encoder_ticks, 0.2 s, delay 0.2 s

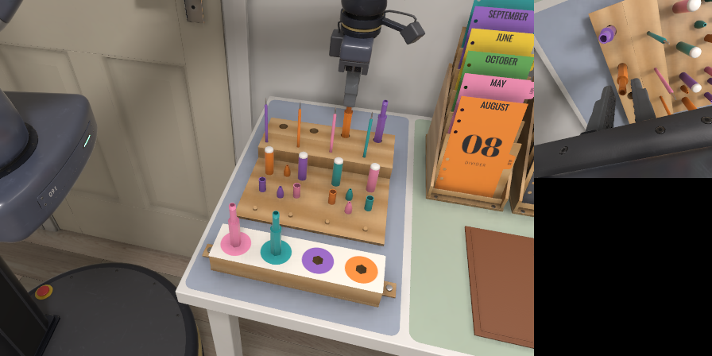R joints -23 63 52 0 66 33, 616 237 117, -1 0 -100, -17 -99 0, 23. Torso joints 545. Base. Camera 535 -436 537, -8 72 -69, 100 10 -2
1786,2763,2634,2048,2799,2419,23,545,0,0,2048

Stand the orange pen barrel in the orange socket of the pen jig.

1786,2785,2636,2048,2775,2417,23,545,0,0,2048
